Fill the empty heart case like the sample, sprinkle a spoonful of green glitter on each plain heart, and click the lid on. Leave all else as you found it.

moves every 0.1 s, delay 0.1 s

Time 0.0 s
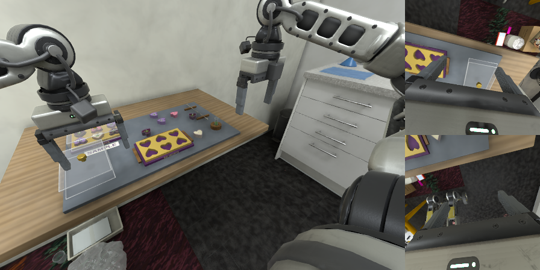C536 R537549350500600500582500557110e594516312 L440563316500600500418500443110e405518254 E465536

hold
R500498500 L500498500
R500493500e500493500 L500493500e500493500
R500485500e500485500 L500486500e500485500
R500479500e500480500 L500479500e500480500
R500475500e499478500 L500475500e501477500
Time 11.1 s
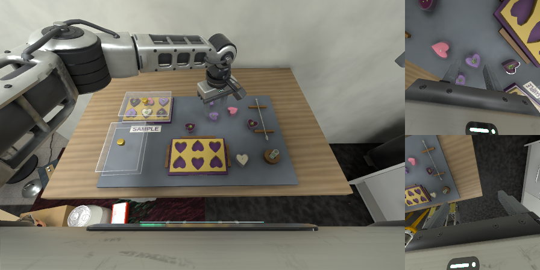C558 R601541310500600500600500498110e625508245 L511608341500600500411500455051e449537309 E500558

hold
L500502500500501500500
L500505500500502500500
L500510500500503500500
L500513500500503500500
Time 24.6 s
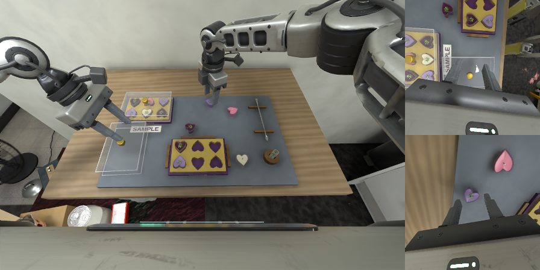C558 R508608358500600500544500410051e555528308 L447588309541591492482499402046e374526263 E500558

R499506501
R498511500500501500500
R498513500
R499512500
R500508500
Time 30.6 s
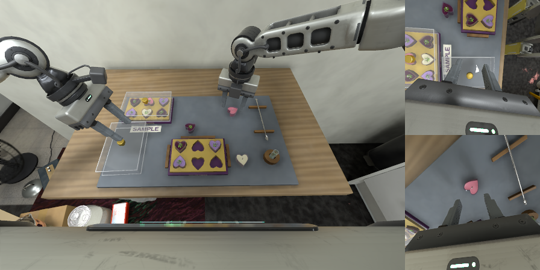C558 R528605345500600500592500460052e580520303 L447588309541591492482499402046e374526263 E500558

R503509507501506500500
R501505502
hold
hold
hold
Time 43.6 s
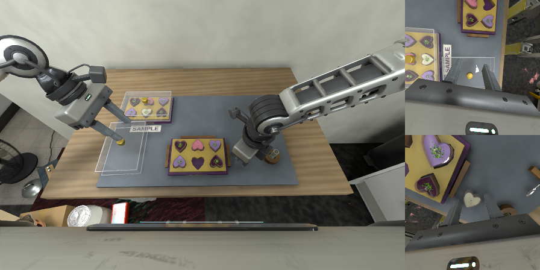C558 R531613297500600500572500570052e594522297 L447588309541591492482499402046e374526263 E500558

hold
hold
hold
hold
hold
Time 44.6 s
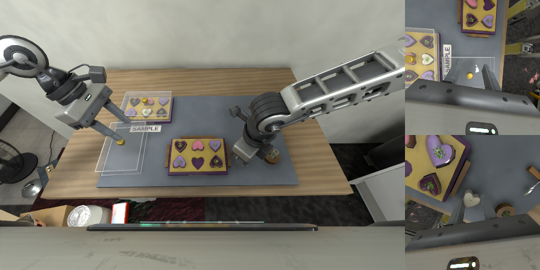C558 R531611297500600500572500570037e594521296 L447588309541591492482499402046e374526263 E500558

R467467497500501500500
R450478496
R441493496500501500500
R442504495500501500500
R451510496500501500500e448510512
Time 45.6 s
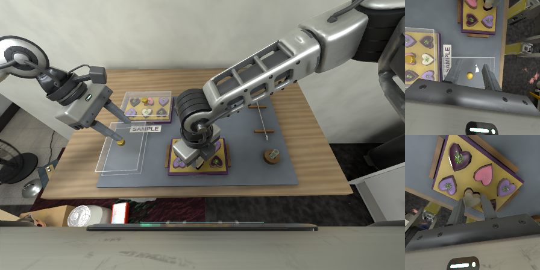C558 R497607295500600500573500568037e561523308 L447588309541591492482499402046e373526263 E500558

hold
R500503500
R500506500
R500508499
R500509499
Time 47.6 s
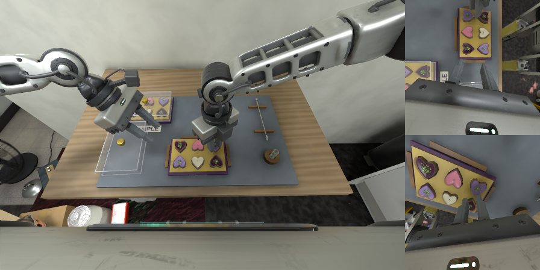C558 R511604305503599488584504554019e573521306 L470590307553584488479499402038e379529275 E500558

R546499535489517495500 L561504496498502489500
R546500535489517495500 L562505497498502489500
R545500536489516495500 L562504497498501489500
R545499536489516495500 L561504497498501489500
R545499535489517495500 L561504497498501488500e540519524
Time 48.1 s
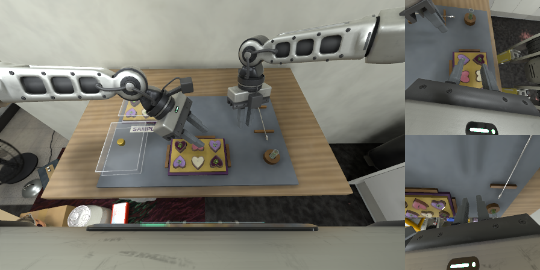C558 R536604324504594465597504524019e586524301 L504593304568571482476499403038e397537293 E500558

R542501532490516495500 L561504497498502488500e544521521
R537504527491513496500 L561505497498502489500e544524516
R523510514495508497500 L559506497499501490500e545526511
R510513503498504498500 L555508496499501491500
R503509498 L546512496499501493500
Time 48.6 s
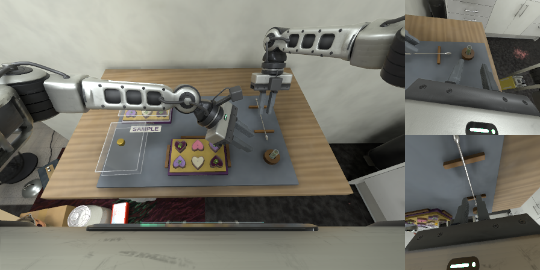C558 R555606336500587450600501500019e582531302 L537595301580555476472500404038e421549303 E500558

L535516496500500496500
R500501500 L524516497500500498500
L514514498500500499500
L506508499
hold
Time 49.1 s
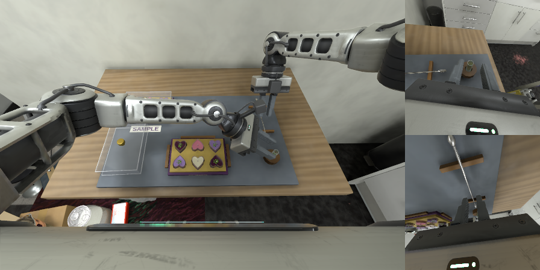C558 R555608336500587450600500500019e582533302 L552602299583550475471500404038e436560302 E500558

L500500500
hold
hold
R500503500 L502503500
R499506499 L505507500
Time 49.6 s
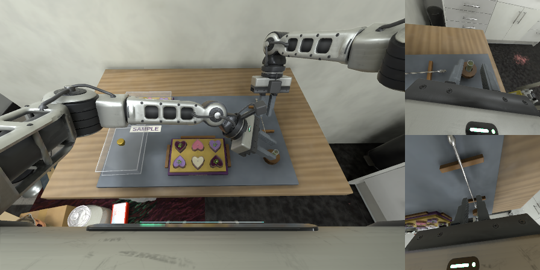C558 R555608336500587450600500500019e582533303 L552603299583550475471501404038e437560302 E500558

R499509497 L508511500
R500511497 L509513500500499500500
R500510497 L507512500
R499507498 L505508500
R500504499 L503504500
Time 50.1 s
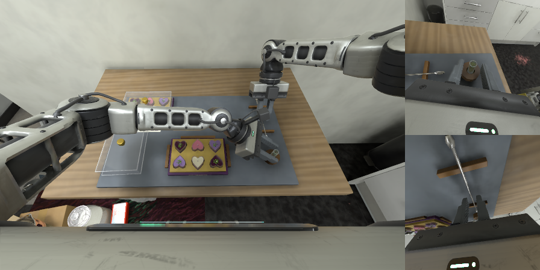C558 R555613335500587450600500500019e582535302 L556609299583550476472500404038e441564300 E500558

R500501500500500500482 L501502500500500501474
hold
hold
hold
hold
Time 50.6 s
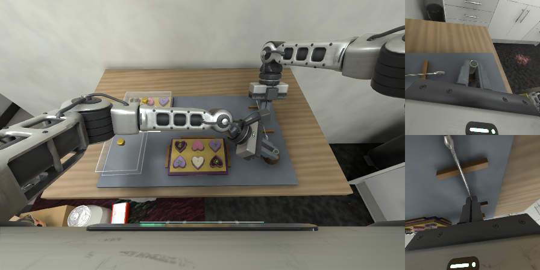C558 R555614334500587450600500500002e581536302 L556609299583550476472500404015e442564300 E500558

L500499500500500500497
hold
R500495500 L500494500
R500489500 L500487499
R498480500501501500500 L497476500499500500500
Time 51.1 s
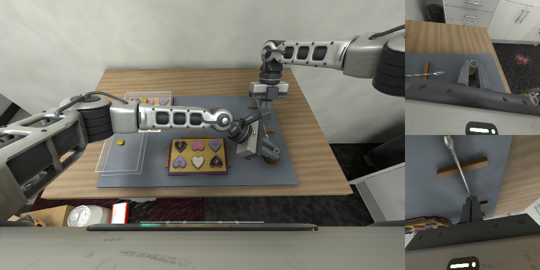C558 R555612335500587450600500500002e582535302 L556607299583550476472500404015e442563300 E500558

R494472499501502500500e507481499 L491468500496500501500
R485467499503504500500e507475499 L476472501490502504500
R476468498505506499500 L460481501483503507500
R466474498507509498500 L450491501479504509500
R458479497509511498500 L446498500477505510500
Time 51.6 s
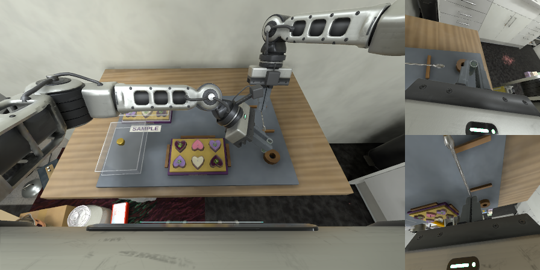C558 R547596334498590456600499492002e585524301 L544594300578551465471480406015e433555304 E500558

R454482497509512498500 L445501500476505510500
R453483497509513498500 L445500501476504509500
R454484497510513498500 L445500501476504509500e478496493
R454483497510513498500 L445500501476504510500
R455483498510513498500 L445499502477505510500
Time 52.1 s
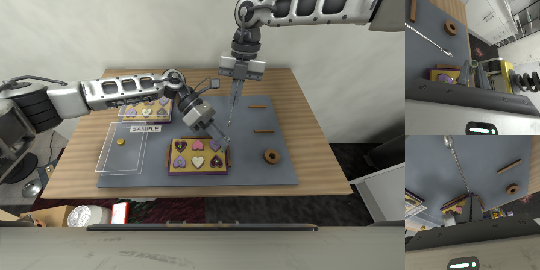C558 R522587333494596474595497469002e580516303 L514594300565543438472438427015e418555300 E500558

R456485498510512498500e474481503 L445500502477505510500
R460488495508510498500 L449500502478504509500
R467492492506508498500 L456499501481504508500
R475498488504506499500 L469499501486503506500
R482503486503503500500 L481500501492502504500
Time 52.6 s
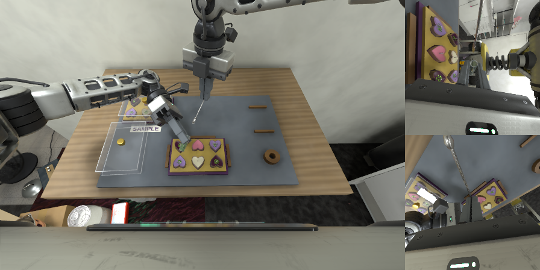C558 R500580330495599490587499452002e567507305 L488593302554526420481411458015e411554297 E500558

R489505487 L491501500496501502500
R494505490
R497503495
hold
hold
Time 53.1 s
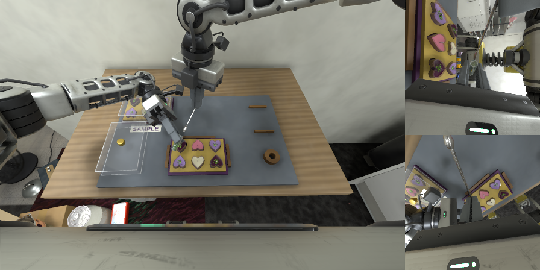C558 R496582325495599491587500450002e563506305 L484593302552523418483409463015e411554297 E500558

hold
R499501497500501500500
R498502495499501500500
R496504493
R495505491
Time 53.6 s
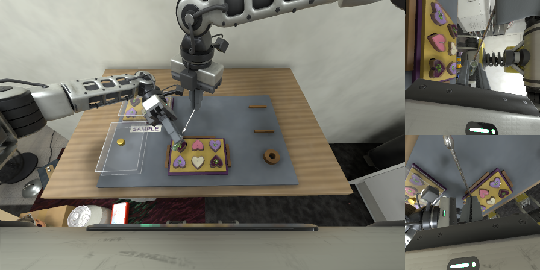C558 R495583324494599491586500449002e563507305 L484593302552523418483409463015e411554297 E500558

R495505490
R495505491
R495505492
R496504492
R496504492
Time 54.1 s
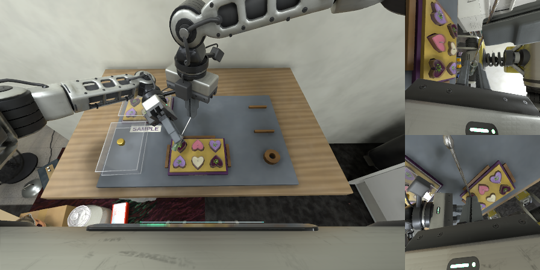C558 R492586319495599490586500449002e561507306 L484593302552523418483409463015e411554297 E500558

R495504492
R495504493
R497503495
R499500498
R501497501
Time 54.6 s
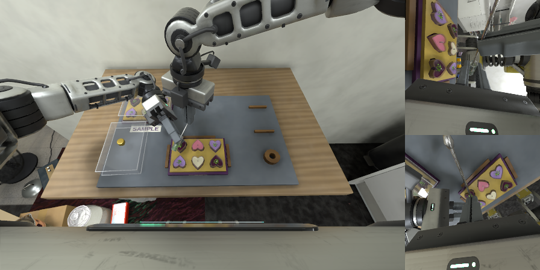C558 R490588316494599490586500450002e559508306 L484594302552523418483409463015e411554297 E500558

R503496504
R504495507e502496499
R505495509e502496499
R505495510
R505495510
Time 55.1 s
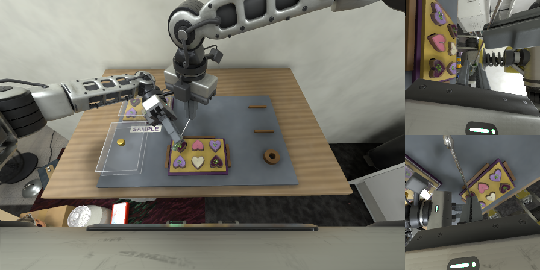C558 R492585319495599490586500449002e560506305 L484594302552523418483409463015e411554297 E500558

R505495509
R505495509
R505495509
R505496508
R504497506
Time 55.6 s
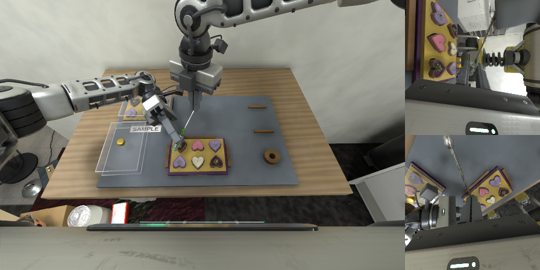C558 R495583324494599490586500449002e562506305 L484594302552523418483409463015e411554297 E500558

R502498504
hold
hold
hold
hold
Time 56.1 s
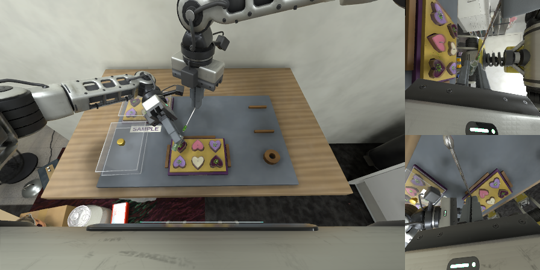C558 R496582325494599490586500449002e563506305 L484594302552523418483409463015e411554297 E500558

R503501498
R506501496
R512502494
R516505493
R517511496
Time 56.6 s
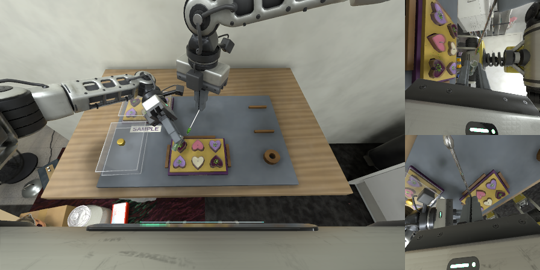C558 R499583323494599491586500450002e566506304 L484594302552523418483409463015e411554297 E500558

R514516500
R510521504
R506522507
R504521509
R504519508
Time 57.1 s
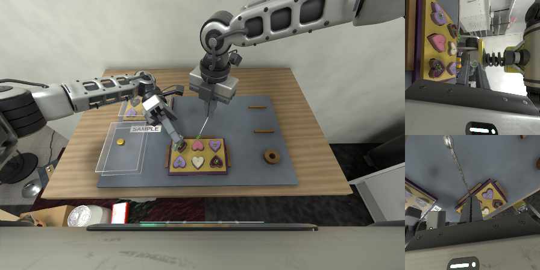C558 R505593324494599490586500449002e571510305 L484594302552523418483409463015e411554297 E500558

R503514506
R501508504502500499500e496501501
R499500500506500497500e493488499
R498492496511500494500
R497489495514500492500
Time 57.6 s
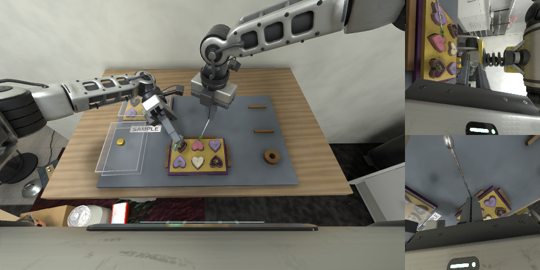C558 R506597326498600497586500449002e569512305 L484594302552523418483409463015e411554297 E500558

R497490494514500492500
R497490494514500492500
R496490494514500492500
R496491493514500492500
R496492492514500492500
